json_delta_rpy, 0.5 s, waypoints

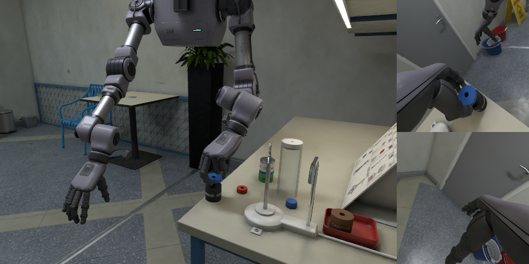R 618 -82 786, 0 0 -100, 100 0 0, 96, tips 15 -12 123, 26 105 124, 5 106 125, -16 106 122, -40 102 103. L 502 263 893, 0 0 -100, -82 57 0, 37, tips 15 -21 124, 23 -75 125, 5 -70 125, -12 -43 56, -28 -40 51. Base. Camera 1162 443 1226, -91 -32 -28, -33 94 0

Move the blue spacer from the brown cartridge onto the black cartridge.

{"right": {"position": {"x": -0.2, "y": -0.3, "z": -0.1}}, "left": {"position": {"x": -0.2, "y": -0.6, "z": -18.0}, "rotation": {"roll": 0.0, "pitch": -0.1, "yaw": 0.0}, "grip": 0.23, "thumb": {"thumb_x": 0.4, "thumb_y": -4.4, "thumb_z": -0.5}, "index": {"index_x": 0.0, "index_y": 4.1, "index_z": -0.5}, "middle": {"middle_x": 0.0, "middle_y": 1.8, "middle_z": -0.6}, "ring": {"ring_x": 0.2, "ring_y": 0.9, "ring_z": -0.1}, "little": {"little_x": 0.4, "little_y": 0.7, "little_z": 0.6}}, "base": {"forward": 0.1, "left": -0.1, "turn_left": 0.0}}
